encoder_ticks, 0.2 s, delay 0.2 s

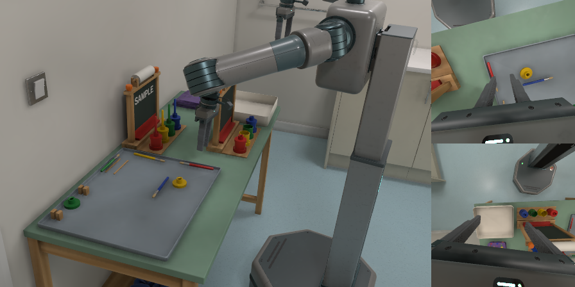R joints 105 75 -91 131 -79 97 -123, 423 -384 1190, 1 0 -100, 0 100 0, 128. L joints 75 53 -107 120 61 -74 80, 480 288 898, 6 7 -100, -10 99 6, 40. Torso joints 850. Base. Camera -208 1606 1671, 38 -80 -46, -89 -46 6
3243,2901,1007,3540,1150,3152,646,128,2896,2648,836,3419,2746,1210,2963,40,850,0,0,2048

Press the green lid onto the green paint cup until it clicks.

3243,2900,1007,3539,1150,3152,647,128,2911,2797,841,3332,2766,1278,2889,40,850,0,0,2048
